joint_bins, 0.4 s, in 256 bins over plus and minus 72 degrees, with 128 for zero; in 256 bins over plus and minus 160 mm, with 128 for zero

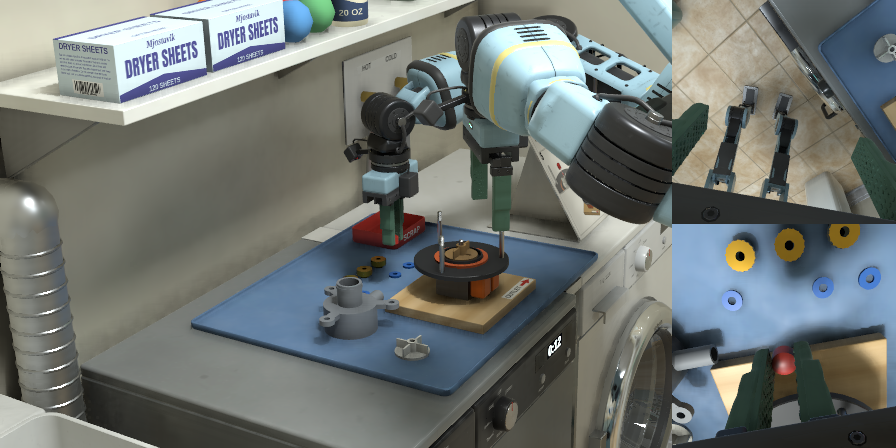R joints -29 117 43 93 -74 75 -122, 499 -455 104, -1 0 -100, -60 -80 0, 17. L joints 141 9 -84 87 -65 100 -99, 432 -20 306, 0 0 -100, 0 -100 0, 110. Torso joints 419. Base. Camera 735 1301 794, -8 -93 -35, -99 10 -5

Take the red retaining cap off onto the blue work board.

110 135 126 116 130 111 120 0 128 128 128 128 128 128 128 255 128 128 128 128
